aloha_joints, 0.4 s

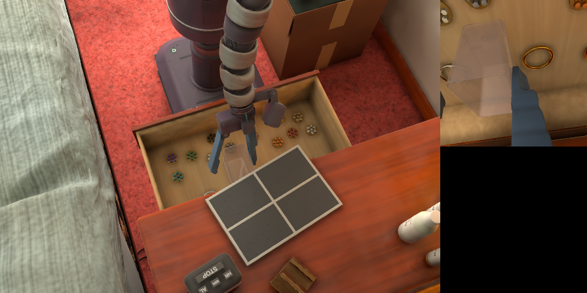R joints 18 19 -13 29 -27 -8 36, 616 -81 92, 47 1 -88, 1 100 1, 104. Torso joints 149. Camera 1045 -329 1364, -36 13 -92, 33 94 0
[0.315, 0.323, -0.227, 0.503, -0.474, -0.146, 0.631, 0.90, 0.149]

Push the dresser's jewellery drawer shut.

[0.276, 0.294, -0.195, 0.522, -0.521, -0.141, 0.643, 0.90, 0.149]
